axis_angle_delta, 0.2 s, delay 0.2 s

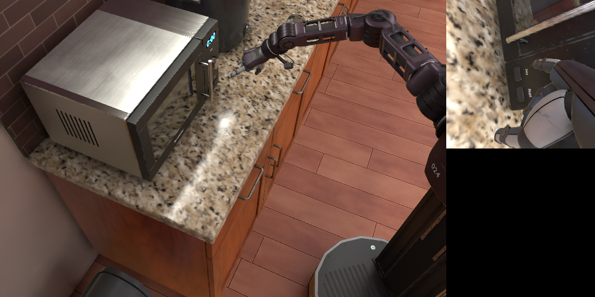R 416 -618 1021, 1 -35 -94, 100 2 0, 46, tips 17 16 105, 22 116 86, 4 32 88, -9 30 86, -19 39 87. Camera 749 381 1976, -14 -59 -80, -97 24 0

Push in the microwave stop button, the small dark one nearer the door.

position: 3.5 -2.2 -6.4; rotation: -1.00 0.00 0.05 7.4; gripper: 4.6; thumb: 0.0 0.0 0.0; index: 0.0 0.1 -0.1; middle: 0.0 0.0 0.0; ring: 0.1 0.0 0.1; little: 0.0 0.0 0.0
